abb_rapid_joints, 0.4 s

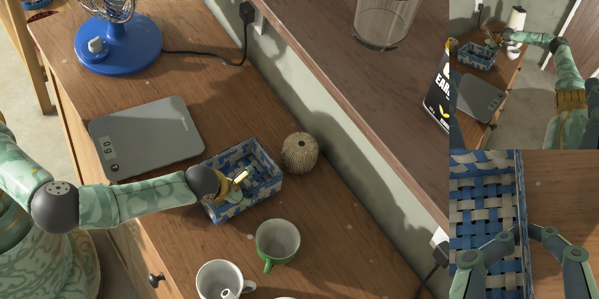R joints -25 107 17 82 -68 35 -97, 484 -463 864, 64 1 -77, 2 -100 0, 0, tips 0 -4 96, 0 5 96. L joints 95 42 -11 131 -67 69 -48, 235 53 1193, 18 -97 -15, -94 -21 26, 83, tips 0 50 96, 0 -49 97. Torso joints 237. Camera 70 -1028 2046, 30 48 -83, 87 -50 2
T_ROB_R: MoveAbsJ [-24.6,106.7,16.9,81.7,-68.2,34.8,-97.1], vmax, fine, tool0;
T_ROB_R: g_MoveTo 0.0;
T_ROB_R: Set_thumb [0.0,-4.1,95.7];
T_ROB_R: Set_index [0.0,4.9,96.5];
T_ROB_L: MoveAbsJ [94.7,42.4,-10.6,131.2,-66.6,68.9,-47.5], vmax, fine, tool0;
T_ROB_L: g_MoveTo 83.2;
T_ROB_L: Set_thumb [0.0,49.7,96.4];
T_ROB_L: Set_index [0.0,-49.4,96.7];
Set_torso [236.8];

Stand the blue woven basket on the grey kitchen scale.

T_ROB_R: MoveAbsJ [0.0,107.1,2.9,99.2,-85.2,41.9,-73.3], vmax, fine, tool0;
T_ROB_R: Set_thumb [0.0,14.9,82.5];
T_ROB_R: Set_index [0.0,-23.9,73.7];
